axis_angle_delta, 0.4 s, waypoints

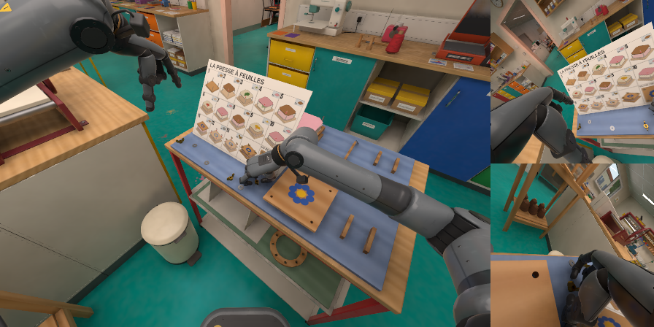R 517 -41 13, 18 5 -98, -2 100 4, 15, tips 17 24 107, 26 68 109, 6 44 75, -13 40 67. L 557 192 312, 0 0 -100, -98 19 0, 71, tips 17 13 122, 29 -106 123, 6 -44 75, -13 -40 67. Base. Head 0 47. Camera 130 0 520, 68 -1 -73, -1 -100 0

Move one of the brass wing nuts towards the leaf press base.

right position: 0.0 0.0 -0.3; rotation: 0.36 -0.18 -0.92 0.1; gripper: 1.2; thumb: 0.0 0.3 0.1; index: 0.0 -0.3 0.1; middle: 0.0 0.0 0.0; ring: 0.0 0.0 -0.1
left position: 0.0 0.0 0.0; rotation: -0.14 0.20 0.97 0.5; gripper: 7.1; thumb: 0.0 0.0 0.0; index: 0.0 0.1 0.0; middle: 0.0 0.0 0.0; ring: 0.0 0.0 0.0
base: 0.0 0.0 0.0
head: 0.1 0.0
